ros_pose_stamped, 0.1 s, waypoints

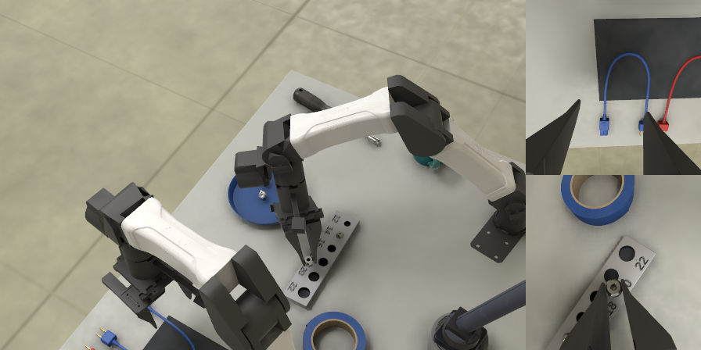R 300 43 56, -43 29 -85, 58 81 -2, 19. L 398 298 119, -2 3 -100, 8 100 3, 75. Camera -162 613 1282, 43 -43 -80, -76 -65 -6
right_pose: {position: {x: 0.2996, y: 0.0433, z: 0.0562}, orientation: {x: -0.296, y: -0.917, z: -0.073, w: 0.259}}
right_gripper: {position: 0.0190}
left_pose: {position: {x: 0.3984, y: 0.2977, z: 0.1192}, orientation: {x: -0.040, y: -0.999, z: -0.013, w: 0.010}}
left_gripper: {position: 0.0750}

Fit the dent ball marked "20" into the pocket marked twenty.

right_pose: {position: {x: 0.2868, y: 0.0456, z: 0.0520}, orientation: {x: -0.299, y: -0.898, z: -0.096, w: 0.308}}
right_gripper: {position: 0.0168}
left_pose: {position: {x: 0.3985, y: 0.2973, z: 0.1193}, orientation: {x: -0.040, y: -0.999, z: -0.013, w: 0.010}}
